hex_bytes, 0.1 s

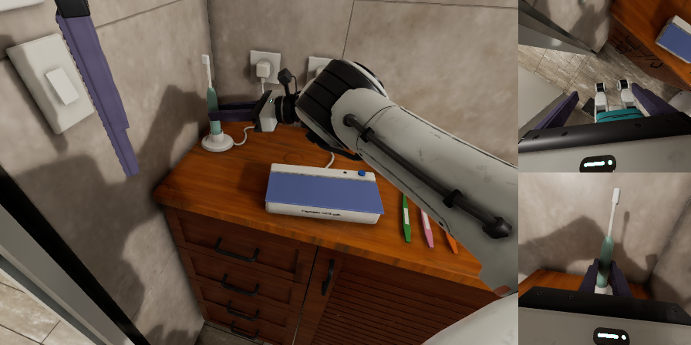R -110 343 623, -94 19 27, 27 0 96, 27. L -174 141 147, 0 100 0, 89 0 46, 128. Camera 444, 0 66 75, 100 0 0

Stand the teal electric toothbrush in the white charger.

800800800800800800989800800800800800800000
